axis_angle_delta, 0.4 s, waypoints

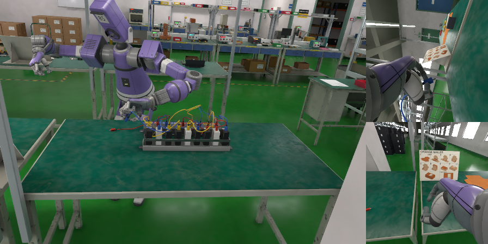R 417 -300 264, -1 49 -87, 100 -2 -2, 9, tips 18 30 106, 18 64 108, 7 43 74, -10 40 66. L 614 269 176, 83 -7 -56, -21 88 -42, 2, tips 18 -34 106, 20 -57 108, 6 -45 63, -10 -43 56. Base. Camera 1675 766 692, -89 -19 -40, -24 97 7

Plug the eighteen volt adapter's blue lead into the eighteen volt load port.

right position: 0.0 0.0 0.0; gripper: 0.9; thumb: 0.1 -0.1 0.0; index: 0.0 0.0 0.0; middle: 0.0 0.0 0.0; ring: 0.0 0.0 -0.1
left position: -1.7 4.3 5.0; rotation: 0.26 -0.96 -0.06 17.7; gripper: 0.0; thumb: 0.1 -1.5 -0.8; index: 0.2 1.5 -1.0; middle: 0.0 0.0 0.0; ring: 0.0 0.1 0.1
base: 0.1 0.0 0.0
